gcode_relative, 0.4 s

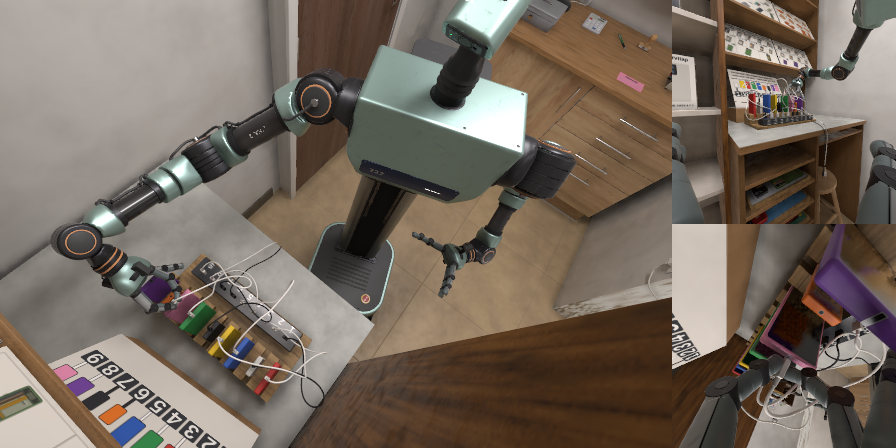R 527 -427 1047, 13 65 -75, -89 -25 -37, 47, tips 0 -9 145, 12 104 128, -12 5 142. L 165 171 947, 56 -80 20, -81 -58 -5, 126, tips 0 96 132, 12 -103 128, -12 -103 128. Base. Camera 585 -100 1848, -44 -3 -90, -31 94 12

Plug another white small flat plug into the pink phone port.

T1 G91 G1 X-0.3 Y-0.7 Z-0.1 A0.0 B0.0 C0.0 S31.5
